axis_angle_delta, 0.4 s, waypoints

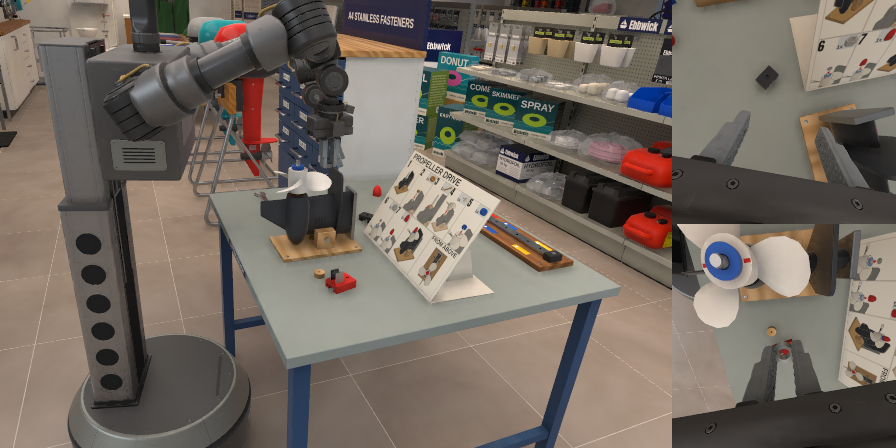R 492 -100 289, 1 0 -100, 93 37 1, 18. L 568 148 220, 41 -9 -91, -22 -98 0, 72. Base. Camera 299 -1324 676, 16 90 -41, 99 -15 6

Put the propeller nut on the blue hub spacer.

right position: -5.2 5.5 3.0; rotation: 0.00 0.01 1.00 23.4; gripper: 0.0
left position: 0.0 0.0 0.0
base: 0.0 0.0 0.0
